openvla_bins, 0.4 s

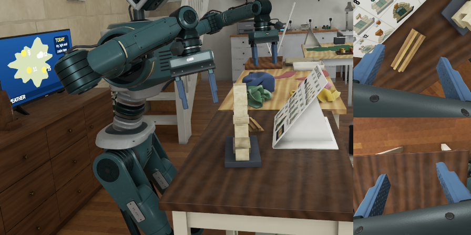R 59 -41 1032, 21 98 2, -96 20 17, 66. L 351 -222 1617, 11 98 17, -93 16 -32, 74. Base. Camera 522, -7 -96 -26

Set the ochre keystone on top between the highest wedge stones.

128 128 128 128 128 128 154 164 119 194 105 104 111 172 128 128 128
